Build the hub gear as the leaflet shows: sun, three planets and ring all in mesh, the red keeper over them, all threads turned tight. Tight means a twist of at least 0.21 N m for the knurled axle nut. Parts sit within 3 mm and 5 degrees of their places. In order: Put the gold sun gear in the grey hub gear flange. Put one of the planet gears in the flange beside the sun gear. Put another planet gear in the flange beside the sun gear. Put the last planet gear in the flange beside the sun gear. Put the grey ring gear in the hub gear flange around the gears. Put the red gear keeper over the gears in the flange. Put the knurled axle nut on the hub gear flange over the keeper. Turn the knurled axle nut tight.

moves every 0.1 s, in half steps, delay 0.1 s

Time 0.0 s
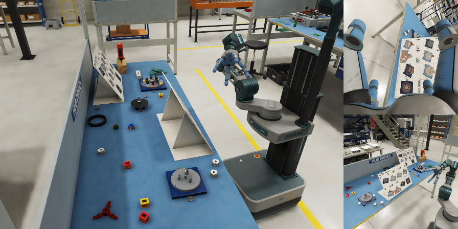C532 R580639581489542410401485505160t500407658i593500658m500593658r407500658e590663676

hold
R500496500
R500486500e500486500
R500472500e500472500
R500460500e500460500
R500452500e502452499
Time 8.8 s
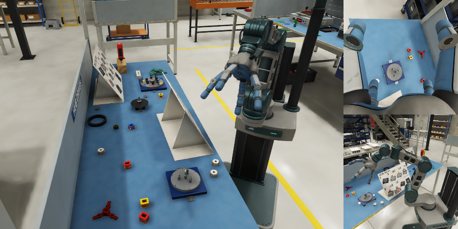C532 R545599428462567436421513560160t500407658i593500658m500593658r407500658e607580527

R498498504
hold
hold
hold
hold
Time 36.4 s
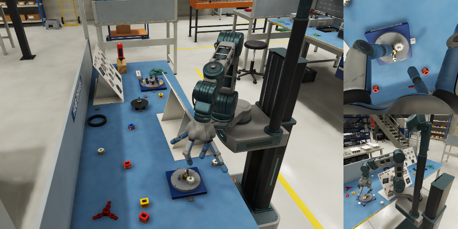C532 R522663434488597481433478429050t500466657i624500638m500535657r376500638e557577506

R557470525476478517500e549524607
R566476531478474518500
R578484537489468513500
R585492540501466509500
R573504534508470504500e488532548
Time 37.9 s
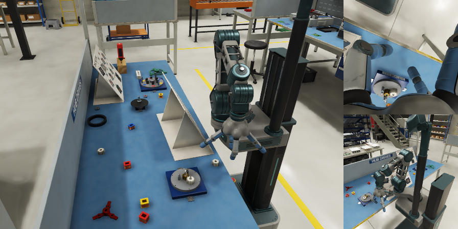C532 R560676457499600498488498401050t500466657i624500638m500535657r376500638e556580525

R433540538e462492502
R440524533e469496512
R461510518e482498513
R486504508
hold
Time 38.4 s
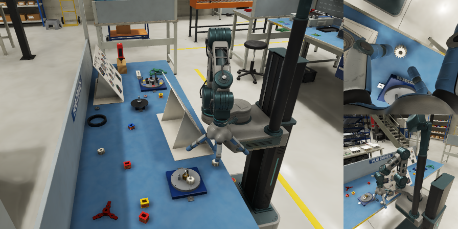C532 R546684465500600500489500401050t500466657i624500638m500535657r376500638e548577523

hold
hold
R498512501
R497528500e491498477
R497534500e486500470
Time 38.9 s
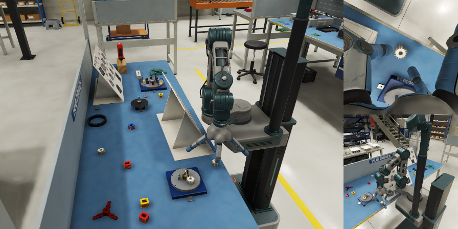C532 R546686465500600500489500401050t500466657i624500638m500535657r376500638e548577523

R497534502e489502474
R498532501e493504476
R500528500e494504477
R500516500
hold
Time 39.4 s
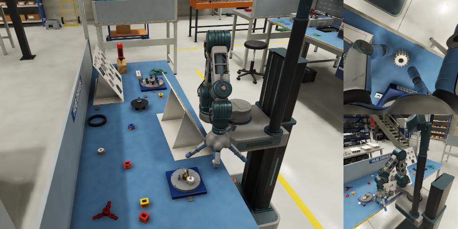C532 R546695464500600500489500401050t500466657i624500638m500535657r376500638e545578515

hold
Rt500505500m500496500
hold
Rt500505500
Rt500505500m500496500
Rt500505500
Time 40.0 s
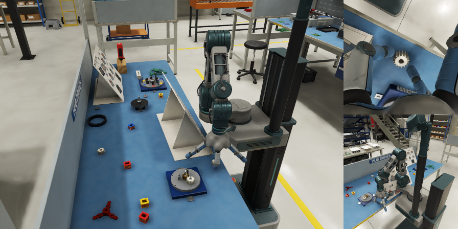C532 R546695465500600500489500401041t500471657i624500638m500531657r376500638e545578515

Rt500505500m500496500
Rt500505500m500496500
Rt500505500m500496500
Rt500505500m500496500
Rt500502499m500496499
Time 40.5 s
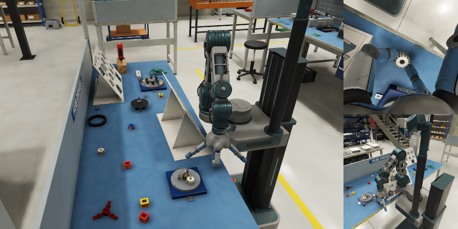C532 R546695465500600500489500401029t500478658i624500638m500527657r376500638e545578515

Rt500507496i497500502m500489495r502500502
R500502500t500511494i494500505m500481491r506500505
Rt500512494i493500506m500480490r507500506
Rt500512494i493500505m500479490r507500506
Rt500508496i493500505m500487494r507500505
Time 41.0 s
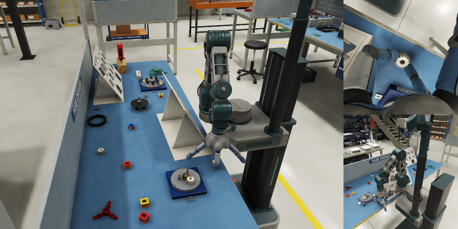C532 R546695465500600500489500401026t500480657i619500643m500525657r381500643e545578515

Rt500505498i493500505m500490496r507500505
Ri493500505r507500505
Ri493500505r507500505
R508484497i493500504r507500504
R519458492i493500504r503500502
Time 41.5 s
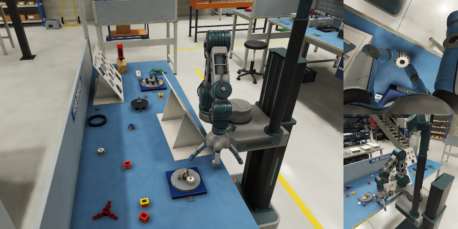C532 R546695465500600500489500401027t500479657i608500650m500525657r391500650e545578515

R539440479500498500500e498500528
R563436467t500507497i494500503m500489496r502500501e501500509
R558440464492500503500t500508496m500487494r501500500
R530446466477498506500t500510496m500484493
R494456475468498510500t500511495i498500501m500482492r502500501
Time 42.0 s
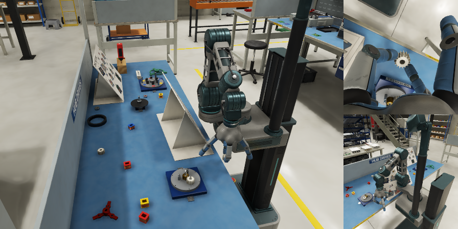C532 R556681458499600497489497401026t500479657i599500655m500525657r396500653e546577520

R472466481465498513500t500506497i498500501m500489495r505500502
R460474479464498516500t500505498m500490496
R451478476464498518500r504500502
R434480473470498519500t500507497m500488495r503500501e495498531
R415480467478498521500t500509496m500486494e505496514
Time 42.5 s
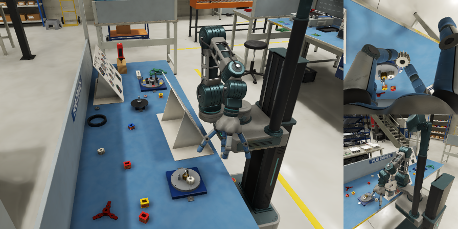C532 R549672451487593467494466406027t500479657i597500656m500525657r401500655e541578534

R402482466488498518500t500511495m500483492
R396486461498498514500t500512494m500481491
R397494463512498506500t500513494m500479490
R405496467525498497500t500514494m500478489
R419500472531498488500
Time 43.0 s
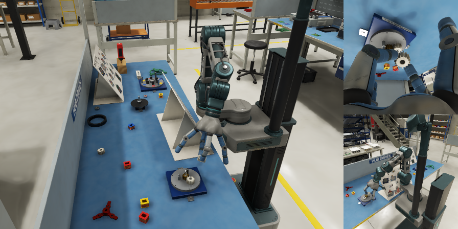C532 R524668442476589461501460408026t500480657i597500656m500525657r403500656e543577531

R434504476532498482500
R446504482530498481500
R454506484532498480500
R461512486529498482500
R470518489523500484500
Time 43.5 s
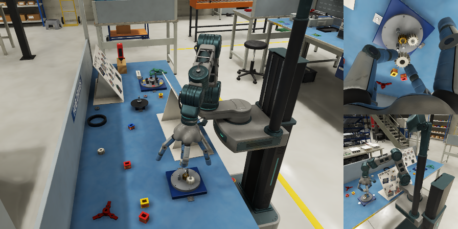C532 R508669437492599488499488401025t500480657i597500656m500525657r403500656e535582509

R484516494515500490500
R493508497t500509496m500485493
Rt500505498m500490496r501500501
hold
hold
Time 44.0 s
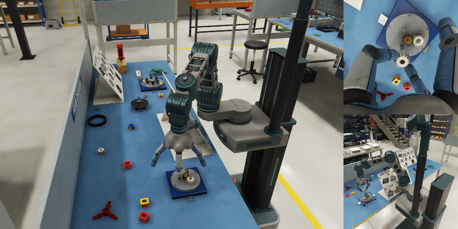C532 R504672435500600500499500400026t500480657i597500656m500525657r403500656e531586499

R500512500m500490496r499500500
R500526500
R500532500
R500532500
R500526500
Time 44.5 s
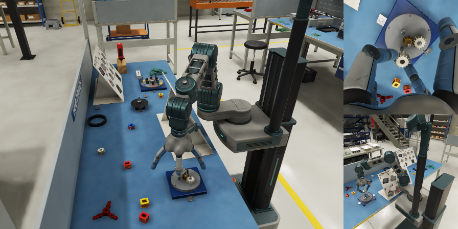C532 R504675435500600500499500400027t500479657i597500656m500525657r402500656e530587498

R500524500
R500522500
R500522500
R500520500
R500522500
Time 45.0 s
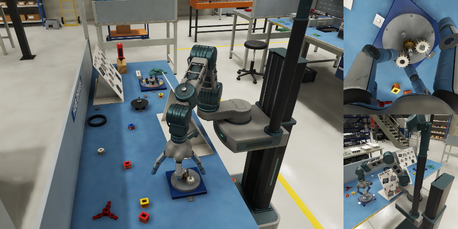C532 R504683435500600500499500400027t500479657i597500656m500525657r402500656e529588496

R500522500
R500520500
R499512498
hold
Rt500507497m500489496
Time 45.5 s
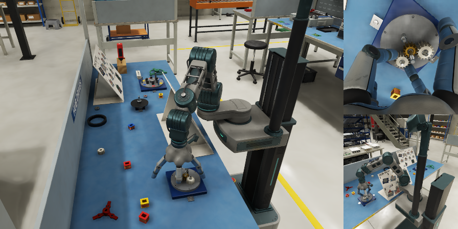C532 R504688435500600500499500400027t500479657i597500656m500525657r402500656e528589495

R500502500t500509496m500487494
Rt500510495m500485493
Rt500506498m500489496
Rt500488504i499500500m500508504r501500500
Rt500465507i498500501m500535508r503500501
Rt500441503i497500501m500557504r504500501
Rt500445497m500556497r503500501
Rm500539493
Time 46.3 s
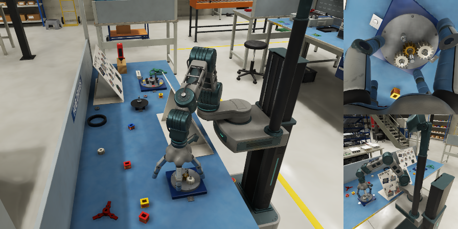C532 R504688435500600500499500400114t500433664i595500657m500565664r406500657e529589495

Rt500483495
hold
hold
hold
Re503494493
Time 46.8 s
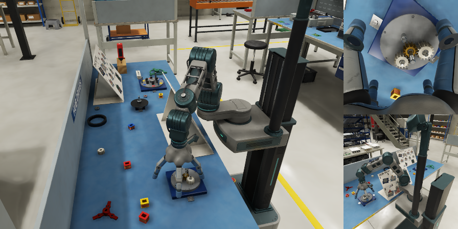C532 R504688435500600500499500400160t500406658i594500657m500593658r406500657e529589495

Re508488487
R499500498e511486485
Re513488483
Re516488484
Re516490484
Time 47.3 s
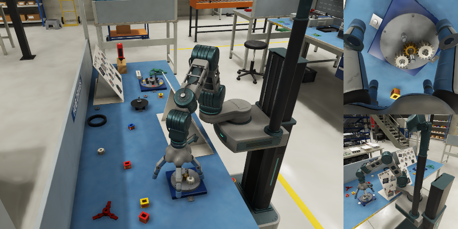C532 R504688435500600500499500400160t500406658i594500657m500593658r406500657e530587492

hold
hold
R500500503
hold
hold
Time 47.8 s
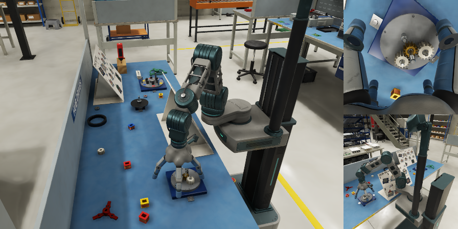C532 R504688435500600500499500400160t500406658i594500657m500593658r406500657e532585490

hold
R500462500t500510500i490500500m500491500r510500500
R497426500t500512500i488500500m500488500r512500500
R488412497492506506500t500511500i489500500r511500500
R475418493485512510500t500510499i489500499m500490499r511500499
R465436493479516515500t500511500i489500500m500490500r511500500
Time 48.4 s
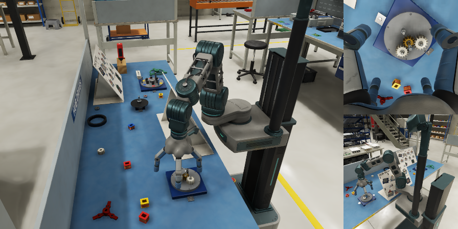C532 R503676435498600497498497400145t500418658i582500658m500583658r418500658e535583495

R458456496474520519500t500511500i489500500m500489500r511500500
R457472499472522520500t500511500i488500500m500489500r512500500
R458476500472520520500t500511500i488500500m500489500r512500500
R457480501471520518500t500511500i488500500m500489500r512500500
R455482503470522516500t500511500i488500500m500489500r512500500
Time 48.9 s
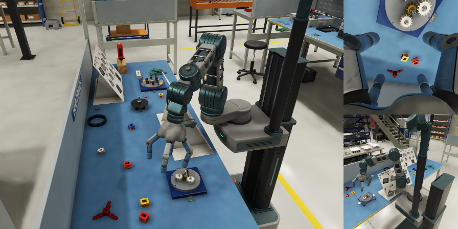C532 R492664433480595477483473405112t500436658i565500658m500567658r435500658e539579507

R453484504470524516500t500512500i488500500m500489500r512500500
R455486505472524515500t500512500i488500500m500489500r512500500
R453488506472524515500t500512500i488500500m500488500r512500500
R450490506470524514500t500513500i488500500m500488500r512500500
R447490508469524512500t500513500i487500500m500487500r513500500
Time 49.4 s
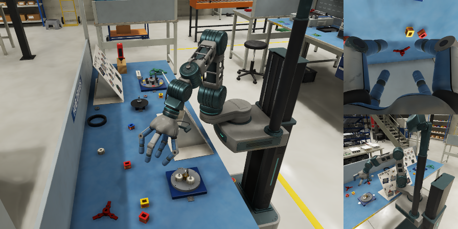C532 R479660433460582460470447421076t500455658i547500658m500550658r453500658e541578515

R445492512470526509500t500513500i487500500m500487500r513500500
R440494516472528505500t500513500i487500500m500486500r513500500
R436496516472528503500t500506500i487500500m500486500r513500500
R432496519476530497500t500505500i494500500m500491500r506500500
R430498523477532492500i495500499m500493499r505500499
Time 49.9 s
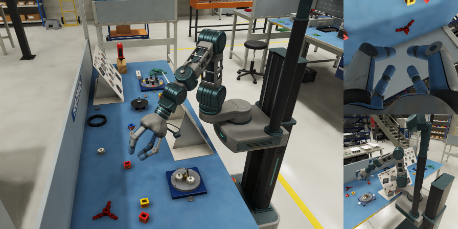C532 R463657436444567451458427447037t500474658i528500658m500530658r472500658e539578516

R430498526479532488500t500505498i496500498m500495498r504500498
R430502533481532487500t500501500i498500500m500497500r502500500
R432504536481532487500m500499500
R434508535479532488500
R435510539480532490500
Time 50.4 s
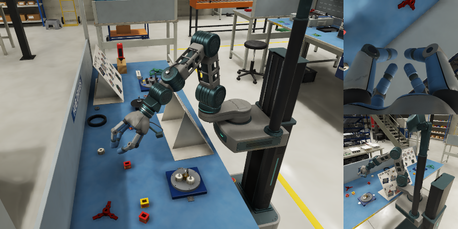C532 R445658444438565457438425476027t500477658i523500657m500523657r477500657e532579514

R435512544482534488500
R438514547483534487500t500500499
R440518550483534487500
R441524555485534489500
R442526556485534489500
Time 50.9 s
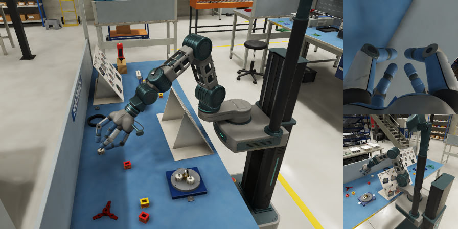C532 R428661455433566466428432509027t500477657i523500658m500523657r477500658e523582512

R444532559482534488500
R448540564482534488500
R452554566482532488500
R456566563482528488500
R472570550487520492500
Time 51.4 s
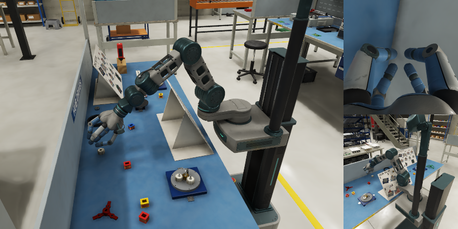C532 R413671472432569476429444542027t500477657i523500658m500523657r477500658e512587513

R488562531492510496500
R499538513
hold
hold
hold
